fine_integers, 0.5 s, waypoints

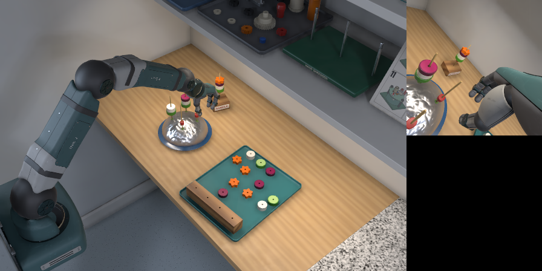R 712 170 161, 2 1 -100, 97 23 2, 37, tips 15 21 125, 22 73 125, 4 73 125. Camera -37 -920 1316, 40 59 -70, 82 -57 -1
71193,17020,16061,19444,24508,313,3694,1516,2109,12478,2166,7273,12532,364,7333,12542

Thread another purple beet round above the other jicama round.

72965,-1295,9112,22572,21588,232,3802,1506,2124,12478,2163,7279,12530,368,7377,12542
